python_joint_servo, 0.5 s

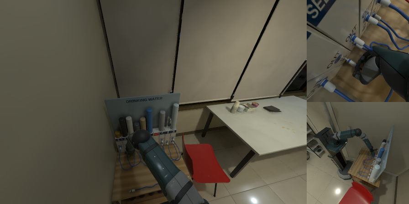R joints -27 74 80 9 125, 616 303 834, 29 70 -65, 7 -70 -72, 0, tips 18 40 107, 19 55 108, 7 45 63. Torso joints 802. Camera 27 156 1775, 83 -16 -54, -19 -98 0
arm.servo_j([-0.468, 1.284, 1.389, 0.151, 2.184])
arm.gripper.move(0.000)
arm.move_thumb(0.018, 0.040, 0.107)
arm.move_index(0.019, 0.055, 0.108)
arm.move_middle(0.007, 0.045, 0.063)
torso.move(0.802)

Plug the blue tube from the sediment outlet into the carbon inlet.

arm.servo_j([-0.458, 1.305, 1.316, 0.209, 2.160])
arm.move_thumb(0.020, 0.054, 0.098)
arm.move_index(0.022, 0.041, 0.099)
arm.move_middle(0.007, 0.045, 0.064)
